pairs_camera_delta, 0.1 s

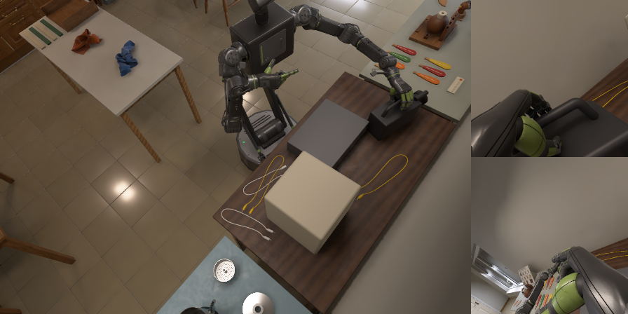R 208 -385 1294, 65 -67 36, 76 50 -42, 72, tips 15 -12 123, 15 106 124, 6 44 75, -10 40 67, -21 39 60. L 817 -258 1536, 15 86 48, -34 -41 85, 42, tips 15 -21 124, 21 -78 125, 4 -77 125, -13 -78 121, -28 -80 109. Base. Camera 1501, -14 -48 -87

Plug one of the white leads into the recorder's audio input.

R: position x=+0 y=+0 z=+0 rotation rx=+0.0 ry=+0.0 rz=+0.0 grip=-1 thumb thumb_x=+0 thumb_y=+0 thumb_z=+0 index index_x=+0 index_y=+0 index_z=+0 middle middle_x=+0 middle_y=+0 middle_z=+0 ring ring_x=+0 ring_y=+0 ring_z=+0 little little_x=+0 little_y=+0 little_z=+1 | L: position x=-4 y=-16 z=-2 rotation rx=+0.9 ry=-0.2 rz=+0.2 grip=+28 thumb thumb_x=-1 thumb_y=+26 thumb_z=-1 index index_x=+0 index_y=-2 index_z=+0 middle middle_x=+0 middle_y=-3 middle_z=+0 ring ring_x=+0 ring_y=-2 ring_z=+0 little little_x=+0 little_y=-2 little_z=+0 | base forward=+0 left=+0 turn_left=+0.0
